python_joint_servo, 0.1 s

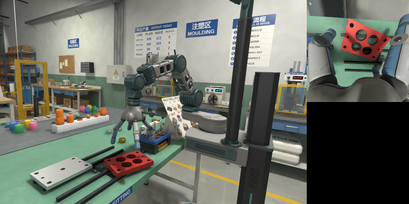R joints 17 -94 36 81 0 62 29, 319 397 921, 0 1 -100, 67 75 1, 155, tips 0 -88 157, 124 0 138, 0 87 158, -124 0 138. Torso joints 581. Base. Camera -150 972 1207, 53 -83 -15, -84 -54 5
arm.servo_j([0.297, -1.647, 0.632, 1.417, 0.001, 1.085, 0.507])
arm.gripper.move(0.155)
arm.move_thumb(0.000, -0.088, 0.157)
arm.move_index(0.124, 0.000, 0.138)
arm.move_middle(0.000, 0.087, 0.158)
arm.move_ring(-0.124, 0.000, 0.138)
torso.move(0.581)
base.move(0.000, 0.000, 0.000)

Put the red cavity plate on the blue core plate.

arm.servo_j([0.280, -1.636, 0.653, 1.409, 0.004, 1.074, 0.677])
arm.gripper.move(0.156)
arm.move_index(0.125, 0.000, 0.138)
arm.move_middle(0.000, 0.088, 0.158)
